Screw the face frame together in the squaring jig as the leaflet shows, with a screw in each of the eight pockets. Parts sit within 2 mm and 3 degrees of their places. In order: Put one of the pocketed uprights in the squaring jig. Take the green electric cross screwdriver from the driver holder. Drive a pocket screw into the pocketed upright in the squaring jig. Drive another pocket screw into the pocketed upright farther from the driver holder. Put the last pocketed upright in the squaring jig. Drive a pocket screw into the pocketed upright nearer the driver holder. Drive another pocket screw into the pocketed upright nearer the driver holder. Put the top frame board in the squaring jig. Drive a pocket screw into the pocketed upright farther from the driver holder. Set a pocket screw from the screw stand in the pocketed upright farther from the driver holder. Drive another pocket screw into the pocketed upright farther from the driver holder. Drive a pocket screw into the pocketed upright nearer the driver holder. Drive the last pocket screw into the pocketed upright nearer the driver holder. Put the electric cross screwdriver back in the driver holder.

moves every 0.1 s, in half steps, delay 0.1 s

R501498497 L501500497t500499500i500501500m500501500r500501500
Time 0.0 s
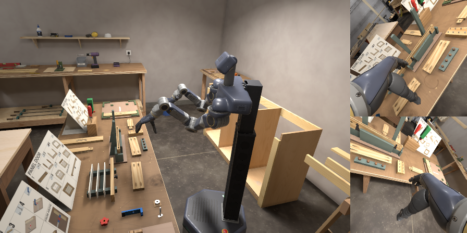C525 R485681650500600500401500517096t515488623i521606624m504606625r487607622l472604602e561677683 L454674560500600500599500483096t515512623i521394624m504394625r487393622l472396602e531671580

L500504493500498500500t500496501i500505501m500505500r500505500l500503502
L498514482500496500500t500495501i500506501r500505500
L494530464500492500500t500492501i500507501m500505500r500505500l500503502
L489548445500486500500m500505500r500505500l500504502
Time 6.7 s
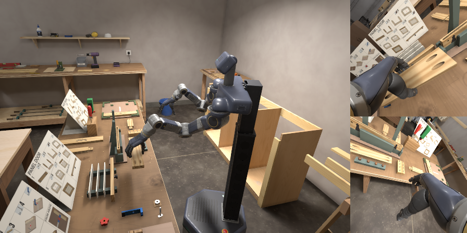C525 R485681650500600500401500517096t515488623i521606624m504606625r487607622l472604602e561677683 L443688517500600500597500524058t515490624i521417625m504417625r487417621l473421609e517674567

Lt500473496
Lt501470495i499515499m500510499
Lt501469494i499516498m500511498
Lt501468494r500505500
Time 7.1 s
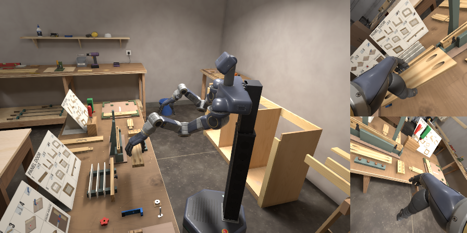C525 R485681650500600500401500517096t515488623i521606624m504606625r487607622l472604602e561677683 L443686517500600500597500524058t515490624i521417626m504417625r487417621l473421609e516674567

B500498501
B500495502
Lt501469494 B500492503
B500489504
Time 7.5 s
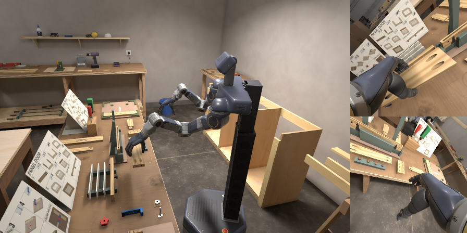C525 R485681651500600500401500516096t515488623i521606624m504606625r487607622l472604602e560677684 L443686518500600500597500524058t515490624i520417625m504417625r487417622l473421609e516674567

B500485506
B500482507
B500479509
Lt500470494i500515498m501510498 B500476510
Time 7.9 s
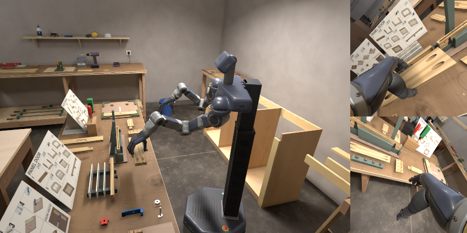C525 R484681656500600500401500514096t515488623i521606624m504606625r487607622l472604602e560677690 L446686522500600500597500526058t515490624i520417625m504417625r487417622l473421609e517674572

B500472511
B500469512
Lt500471495r501504500 B500466513
Lt500472496i500514499 B501464514
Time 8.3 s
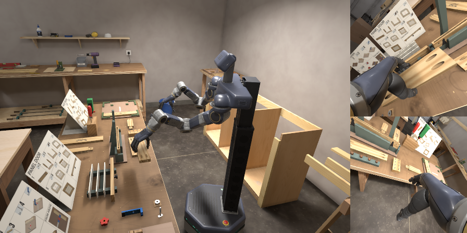C525 R483681665500600500401500511096t515488623i521606624m504606625r487607622l472604602e558677701 L450686529500600500596500529058t515490624i521417625m504417625r487417622l473421609e519674582

Lt500473496 B501461516
Li500513499m500509499 B500458517
Lt500473496 B500455518
B501452519
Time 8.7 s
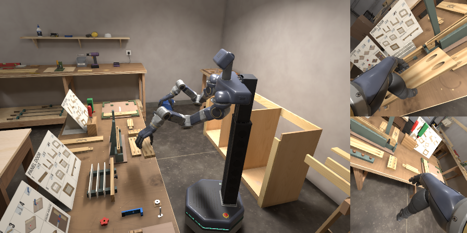C525 R481681677500600500400500506096t515488623i521606624m504606625r487607622l472604602e554677716 L454686540500600500594500534058t515490624i521417625m504417625r488417622l473421609e521674595

Lt500471495i500514498m500510498 B501450520
B500448520
B500445521
B501443523
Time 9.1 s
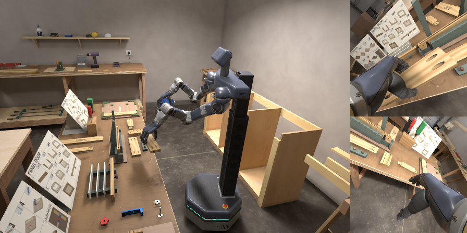C525 R478681692500600500400500500096t515488623i521606624m504606625r487607622l472604602e548677735 L460686554500600500592500540058t515490624i521417625m504417625r488417622l473421609e523674613

B501441524
B501440524
B501438525
B501436525
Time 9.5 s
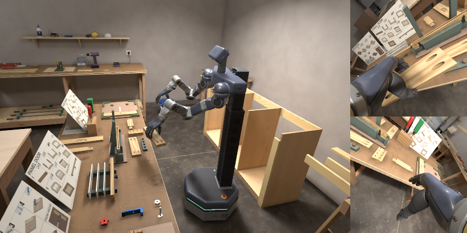C525 R474681710500600500400500492096t515488623i521606624m504606625r487607622l472604602e540677757 L465686571500600500589500546058t515490624i521417625m504417625r488417622l473421609e524674634

B501434526
B502433527
B502432527
B501431527
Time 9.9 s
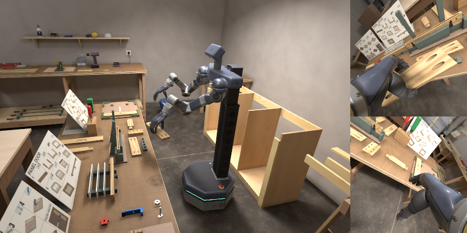C525 R467681729500600500401500484096t515488623i521606624m504606625r487607622l472604602e529677781 L469686590500600500585500553058t515490624i521417625m504417625r488417622l473421609e523674657

L502498499 B501429528
B502429529
B502428529
B501428528
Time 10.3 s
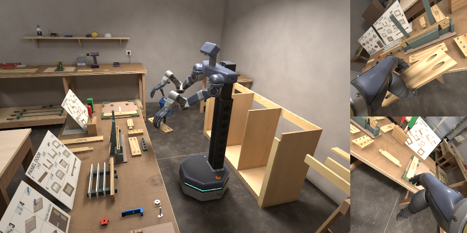C525 R457681749500600500403500476096t515488623i521606624m504606625r487607622l472604602e516677806 L472686610500600500580500560058t515490624i521417625m504417625r488417622l473421609e520674682

Lt501472495i499513499 B501427528
B502427529
B502427529
B501428529
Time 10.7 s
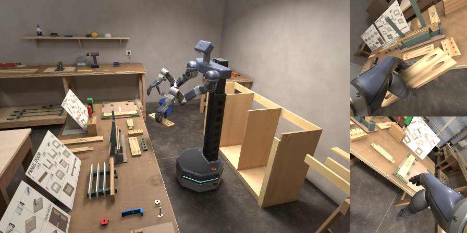C525 R446681769500600500405500467096t515488623i521606624m504606625r487607622l472604602e499677831 L473686632500600500574500567058t515490624i521417625m504417625r488417622l473421609e514674707

B501428529
B502428529
B502429528
B501430528
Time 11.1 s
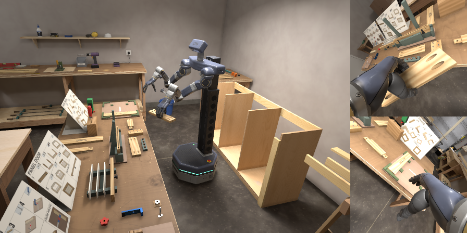C525 R434681787500600500409500459096t515488623i521606624m504606625r487607622l472604602e481677854 L473686653500600500568500574058t515490624i520417625m504417625r488417622l473421609e507674731

B501431528
B501431527
B501432526
B501434526
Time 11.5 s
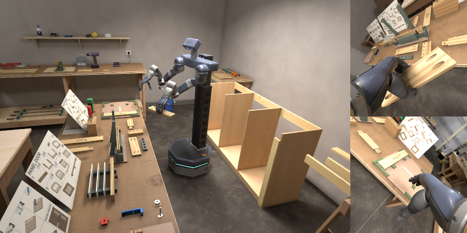C525 R420681803500600500412500452096t515488623i521606624m504606625r487607622l472604602e461677874 L470686673500600500561500579058t515490624i520417625m504417625r488417622l473421609e498674754

B502436526
B502437525
B501439524
B500441524
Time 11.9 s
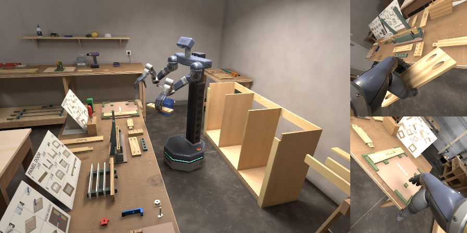C525 R406681817500600500417500445096t515488623i521606624m504606625r487607622l472604602e441677891 L466686691500600500555500584058t515490624i520417625m504417625r488417622l473421609e487674775

B501443523
B501445522
B501447521
B501449520
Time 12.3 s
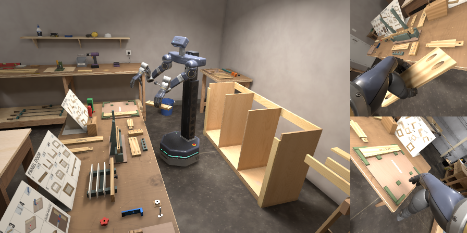C525 R393681829500600500421500439096t515488623i521606624m504606625r487607622l472604602e423677905 L462686708500600500549500587058t515490624i520417625m504417625r488417622l473421609e477674792

B501452519
B500454518
B500457517
Lt499473496i500514499m501510498r500504499 B500460516
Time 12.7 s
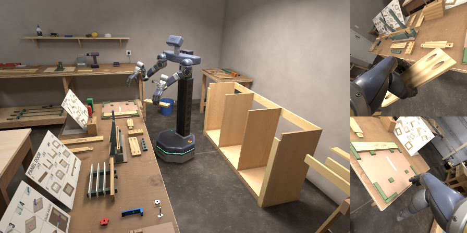C525 R381681838500600500424500435096t515488623i521606624m504606625r487607622l472604602e406677916 L457686721500600500544500590058t515490624i520417625m504417625r488417622l473421609e467674807

B500463515
B500465514
B500468513
Lt500471495 B500472511
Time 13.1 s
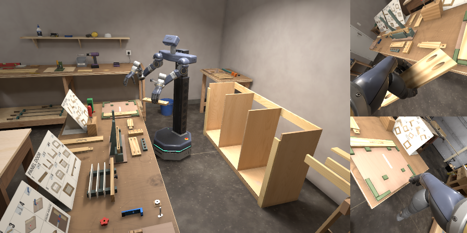C525 R372681844500600500427500431096t515488623i521606624m504606625r487607622l472604602e393677924 L453686731500600500540500592058t514491624i521417625m504417625r487417621l473421609e458674817

Lt501469495i500514499 B500475510
B501478509
B501481508
Lt501469494i500516498m500511498 B500485506
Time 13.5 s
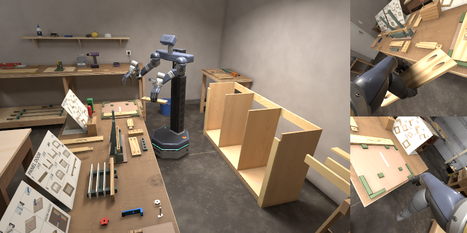C525 R366681848500600500429500429096t515488623i521606624m504606625r487607622l472604602e383677928 L450686737500600500537500593058t515490624i521417626m504417625r487417621l473421609e452674824

Lt501468494 B499488505
B500491503
B500494502
hold
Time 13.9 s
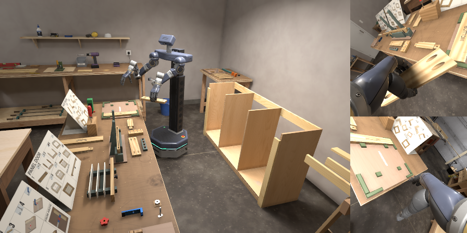C525 R363681850500600500430500428096t515488623i521606624m504606625r487607622l472604602e379677931 L449686740500600500536500593058t515490624i521417625m504417625r487417621l473421609e449674828

Lt501469494i499515498
hold
hold
hold
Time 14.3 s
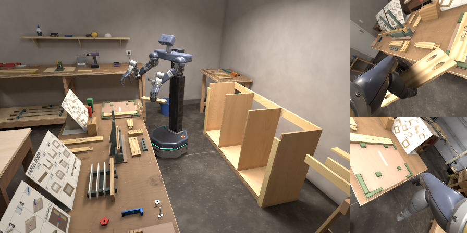C525 R363681850500600500430500428096t515488623i521606624m504606625r487607622l472604602e378677931 L449686740500600500536500593058t515490624i521417625m504417625r487417621l473421609e449674828

Lt501470495i500515499m501510498
hold
Lt501471495i500514499
hold
hold
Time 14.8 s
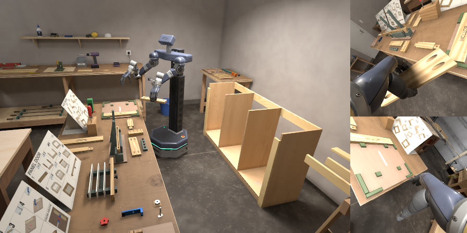C525 R363681850500600500430500428096t515488623i521606624m504606625r487607622l472604602e379677931 L449686740500600500536500593058t515490624i521417626m504417625r487417621l473421609e449674828

L491502508500504500500
L478510518500510500500
L459518533500520500500
L442526546500526500500
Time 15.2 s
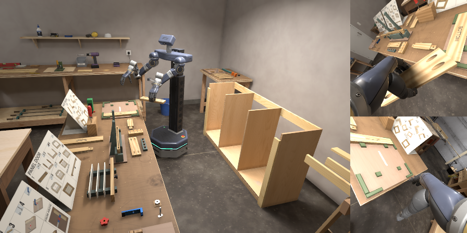C525 R363681850500600500430500428096t515488623i521606624m504606625r487607622l472604602e379677931 L445688743500600500541500591058t515490624i521417626m504417625r487417621l473421609e450675830

L431532553500530500500
L428534555500532500500e513518544
L426534556500534500500e511514540
L426532556501534502500e512514535
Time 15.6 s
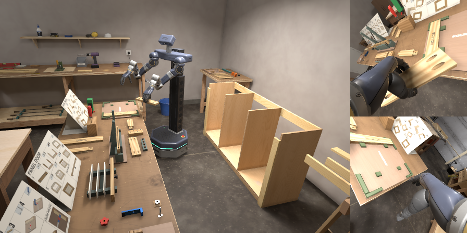C525 R363681850500600500430500428096t515488623i521606624m504606625r487607622l472604602e379677931 L429695754500600500561500579058t515490624i521417626m504417625r487417621l473421609e453679839

L426532556501532502500e514514529
L426532556500532500500e513512525
L426532556500532500500e511510521
L428534555500532500500e508506516
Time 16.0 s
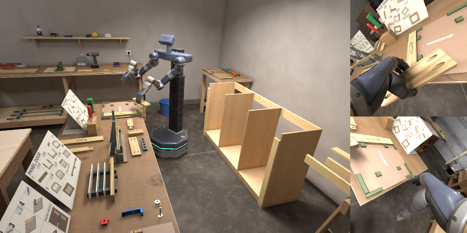C525 R363681850500600500430500428096t515488623i521606624m504606625r487607622l472604602e378677931 L412703766501600500579500562058t515490624i521417626m504417625r487417621l473421609e456682846

L428534555501532502500e506502513
L428532555499532503500t502472495m500510498r500504500e503500508
L430530554498532501500e498498504
L437528549500530500500e494496499
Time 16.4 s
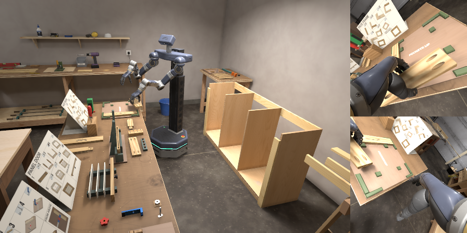C525 R362681850500600500430500428096t515488623i521606624m504606625r487607622l472604602e379677931 L396711778500600500591500540058t515490624i521417626m504417625r487417621l473421609e457683849

L454520536501522502500e493494497
L473512521501512502500
L489502509
L499498503
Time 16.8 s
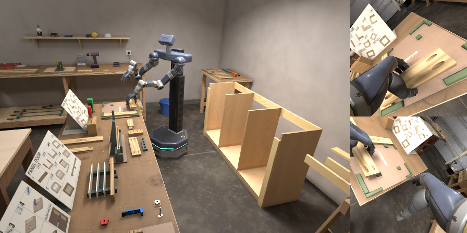C525 R362681850500600500430500428096t515488623i521606624m504606625r487607622l472604602e378677931 L386715785501600500596499527058t516490624i521417626m504417625r487417621l473421609e456683849

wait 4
Lt500472495
L504498500
hold
L504498500500502500500
hold
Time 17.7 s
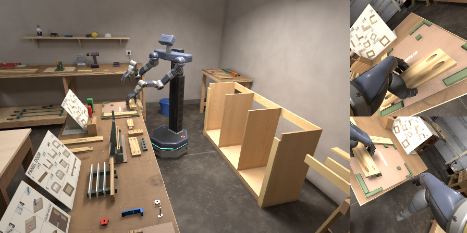C525 R362681850500600500430500428096t515488623i521606624m504606625r487607622l472604602e378677931 L386715785500600500596500527058t516490624i521417626m504417625r487417621l473421609e456683849

hold
L502502499
L503506501
L503514501502502499500t499472495
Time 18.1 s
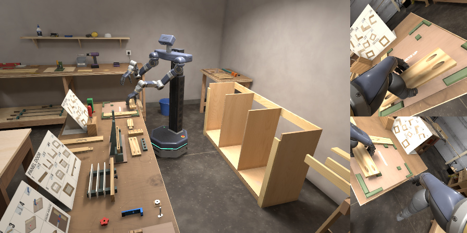C525 R362681850500600500430500428096t515488623i521606624m504606625r487607622l472604602e378677931 L386716785500600500596500526058t516490624i521417626m504417625r487417621l473421609e456683849

L501522502502504499500
L503524501502504499500
L503520501
L503518501
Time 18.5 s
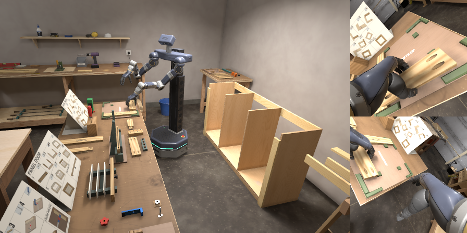C525 R362681850500600500430500428096t515488623i521606624m504606625r487607622l472604602e378677931 L386721785501600501597498524058t515490624i521417626m504417625r487417621l473421609e457684848

L504516500
L503514498
L502512499
L502506499
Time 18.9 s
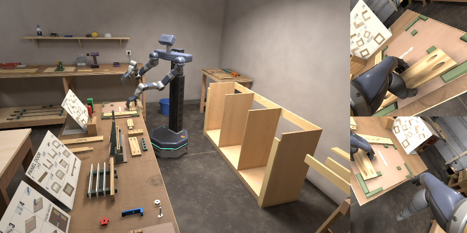C525 R363681850500600500430500428096t515488623i521606624m504606625r487607622l472604602e378677931 L387724785501600501597498524058t515490624i521417626m504417625r487417621l473421609e458685847

L503504498
L502502496
L502500496t499470495
L502498496
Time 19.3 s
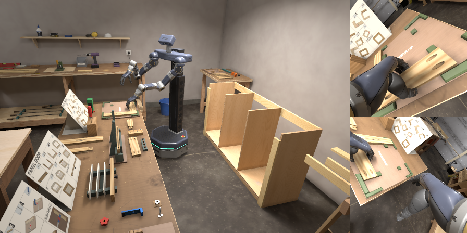C525 R362681850500600500430500428096t515488623i521606624m504606625r487607622l472604602e378677931 L387726784501600502597498524058t515491624i521417626m504417625r487417621l473421609e459685847

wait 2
Lt499485499i500507500m500505500r500502500
Lt500499500i500500501m500501500r500500501
Lt500501500i500498500m500498500r500498500l500498500
Lt500502500i500497500m500497500r500497500l500497500
Lt499503500i500496500m500496500r500496499l500495500
Lt499507500i500493500m500493500r500492500l500490499
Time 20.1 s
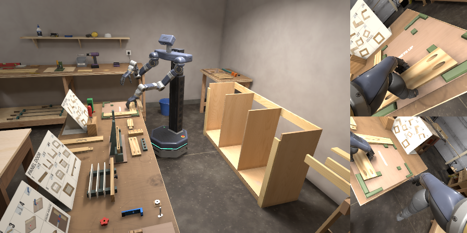C525 R362681850500600500430500428096t515488623i521606624m504606625r487607622l472604602e378677931 L387726784501600501597498524063t516494624i521415626m504415625r487415622l473419609e458685847

Lm500494500l500491499
Lt500503500i500496499m500496500
L503496501
L503488501t500499500l500498499
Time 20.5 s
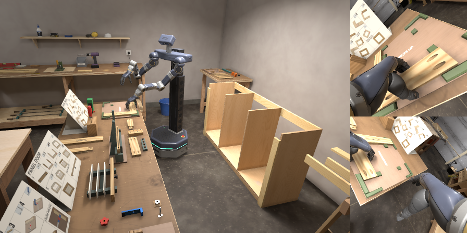C525 R362681850500600500430500428096t515488623i521606624m504606625r487607622l472604602e378677931 L387725784501600501597498524076t515500624i521408626m504409625r487408622l473408608e458685847

L503476501
L503462501
L502454503l500501501e482482502
L503452501
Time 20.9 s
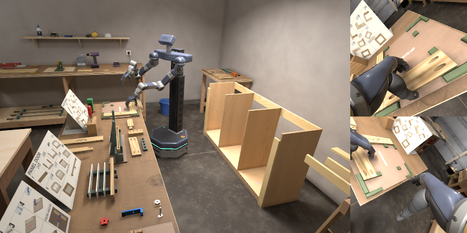C525 R363681850500600500430500428096t515488623i521606624m504606625r487607622l472604602e378677931 L387721784501600501597498524076t515499624i521408625m504408625r487408622l473407607e457684847

L503460501l500499500
L503472501
L503484501
hold
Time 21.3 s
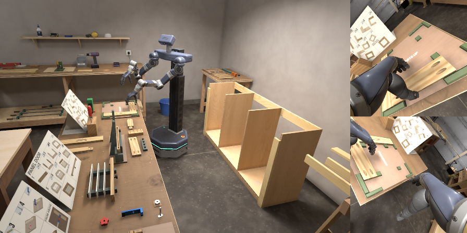C525 R362681850500600500430500428096t515488623i521606624m504606625r487607622l472604602e378677931 L387712784501600501597498524076t515499624i521408625m504408625r487408622l473406608e455681847

hold
hold
L501484502
L499466506498498501500
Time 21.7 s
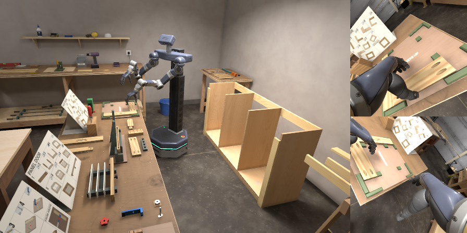C525 R363681850500600500430500428096t515488623i521606624m504606625r487607622l472604602e378677931 L387711784502600502597498524076t515499624i521408625m504408625r487408622l473406607e454681847

L495440508
L495424510498496501500e475470506
L495436508498496501500e478472507
L497458507498498501500e486480504
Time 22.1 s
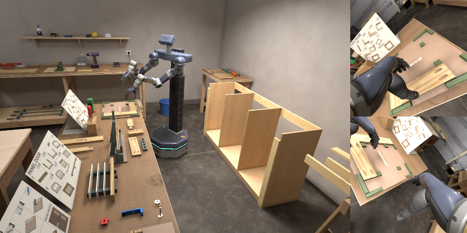C525 R362681850500600500430500428096t515488623i521606624m504606625r487607622l472604602e378677931 L385698786501600500596499527076t515499624i521408625m504408625r487408622l473406607e451677848

L501478502
hold
hold
hold
hold
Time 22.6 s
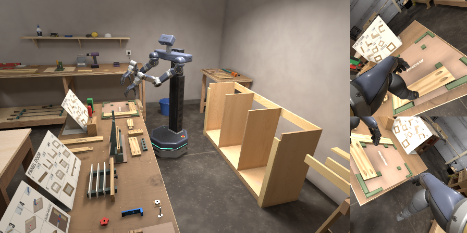C525 R363681850500600500430500428096t515488623i521606624m504606625r487607622l472604602e378677931 L385694786500600500596500527076t515499624i521408625m504408625r487408622l473406607e449674849

B503504496
B509510490
B516518482
B522525476
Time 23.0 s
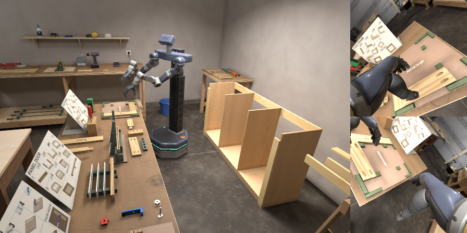C525 R362681850500600500429500430096t515488623i521606624m504606625r487607622l472604602e379677930 L383694785500600499597500525076t515499624i521408625m504408625r487408622l473406607e449674847

B527531469
B532536464
B537541459
B541545455
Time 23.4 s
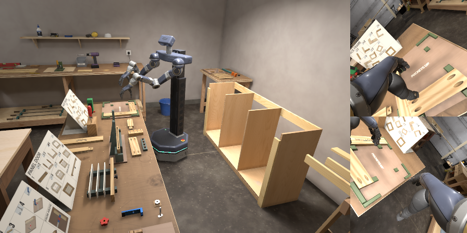C525 R360681842500600500422500437096t515488623i521606624m504606625r487607622l472604602e384677922 L374694776500600500599500515076t515499624i521408625m504408625r487408622l473406607e446674833

B544547452
B545549450
B546550449
B546549449
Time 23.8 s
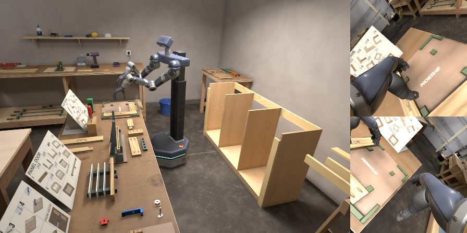C525 R354681833500600500414500449096t515488623i521606624m504606625r487607622l472604602e390677909 L359695765500600500600500501076t515499624i521408625m504408625r487408622l473406607e439674811

B544548451
B542546454
B539542457
B535538461
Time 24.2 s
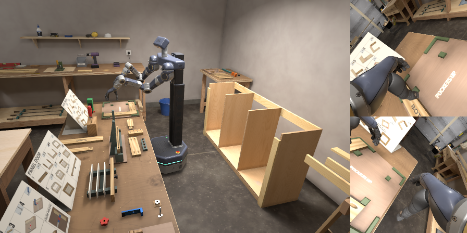C525 R348681825500600500407500463096t515488623i521606624m504606625r487607622l472604602e395677894 L343695757500600500599500486076t515499624i521408625m504408625r487408622l473406607e428674791

B530533466
B524528472
B518521479
B512514486
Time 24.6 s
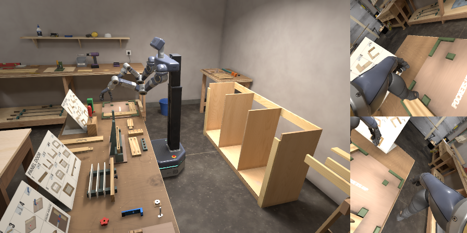C525 R343681820500600500404500472096t515488623i521606624m504606625r487607622l472604602e397677884 L331695753500600500597500476076t515499624i521408625m504408625r487408622l473406607e419674777

B506507494
hold
hold
L503498501
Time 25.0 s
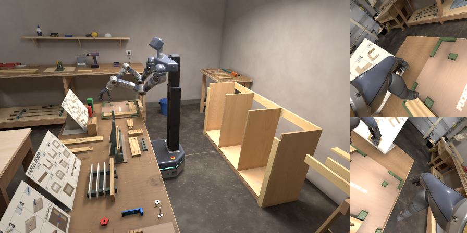C525 R342681819500600500404500474096t515488623i521606624m504606625r487607622l472604602e397677881 L329694753500600499597500475076t515499624i521408625m504408625r487408622l473406607e417674774

hold
hold
L501498490496500500500t500501500i500499500m500499500r500499500l500499500
L500496486489498502500
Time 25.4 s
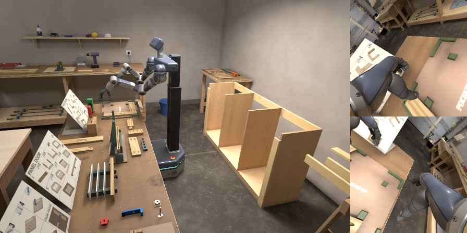C525 R342681819500600500404500473096t515488623i521606624m504606625r487607622l472604602e397677881 L329695753500600499597500475076t515499624i521407625m504408625r487408622l473406607e417674774

L499492472479494501500m500499500r500499500
L497490462472494501500
L496490453469492500500
L494490449466492502500
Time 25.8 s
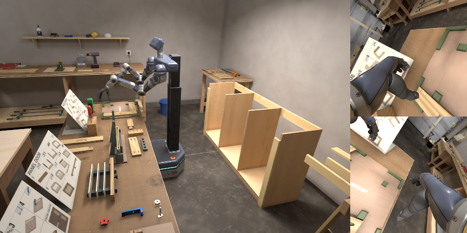C525 R342681819500600500404500474096t515488623i521606624m504606625r487607622l472604602e397677881 L328693746500598482598496479078t515500624i521407625m504407625r487407622l473406608e416675773

L494490449463492502500
L495492451465492501500
L494490449466492502500
L496490448466492502500
